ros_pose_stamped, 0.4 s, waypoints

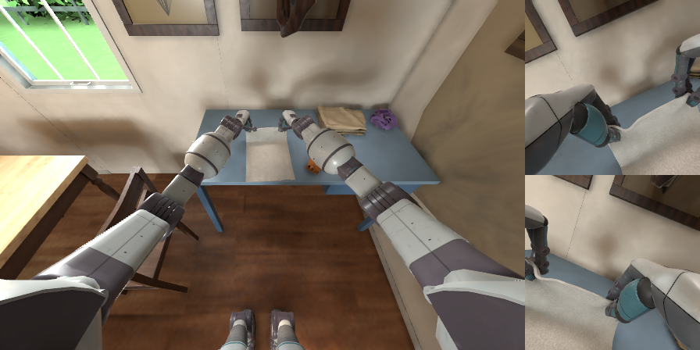R 936 -111 915, 40 22 -89, 91 2 41, 0, tips 22 46 154, 31 66 155, 6 65 154. L 929 79 920, 41 -19 -89, -91 -2 -41, 0, tips 23 -45 155, 32 -63 155, 6 -58 153. Base. Head 0 52. Camera 101 0 1542, 61 0 -79, 0 -100 0
right_pose: {position: {x: 0.9361, y: -0.1111, z: 0.9148}, orientation: {x: 0.664, y: 0.710, z: 0.224, w: 0.073}}
right_gripper: {position: 0.0000}
right_thumb: {thumb_x: 0.0217, thumb_y: 0.0462, thumb_z: 0.1541}
right_index: {index_x: 0.0312, index_y: 0.0660, index_z: 0.1554}
right_middle: {middle_x: 0.0055, middle_y: 0.0653, middle_z: 0.1542}
left_pose: {position: {x: 0.9291, y: 0.0793, z: 0.9195}, orientation: {x: -0.682, y: 0.694, z: -0.217, w: 0.082}}
left_gripper: {position: 0.0000}
left_thumb: {thumb_x: 0.0230, thumb_y: -0.0449, thumb_z: 0.1549}
left_index: {index_x: 0.0318, index_y: -0.0635, index_z: 0.1552}
left_middle: {middle_x: 0.0057, middle_y: -0.0584, middle_z: 0.1535}
base: {forward: 0.0000, left: 0.0000, turn_left: 0.000}
head: {pan: 0.001, tilt: 0.909}

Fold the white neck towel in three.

right_pose: {position: {x: 0.8961, y: -0.1111, z: 0.8948}, orientation: {x: 0.639, y: 0.707, z: 0.276, w: 0.126}}
right_thumb: {thumb_x: 0.0236, thumb_y: 0.0663, thumb_z: 0.1472}
right_index: {index_x: 0.0291, index_y: 0.0523, index_z: 0.1497}
right_middle: {middle_x: 0.0063, middle_y: 0.0618, middle_z: 0.1520}
left_pose: {position: {x: 0.8891, y: 0.0793, z: 0.8995}, orientation: {x: -0.665, y: 0.683, z: -0.270, w: 0.139}}
left_thumb: {thumb_x: 0.0230, thumb_y: -0.0687, thumb_z: 0.1465}
left_index: {index_x: 0.0293, index_y: -0.0486, index_z: 0.1498}
left_middle: {middle_x: 0.0059, middle_y: -0.0555, middle_z: 0.1519}
base: {forward: 0.0006, left: -0.0004, turn_left: 0.000}
head: {pan: 0.003, tilt: 0.909}
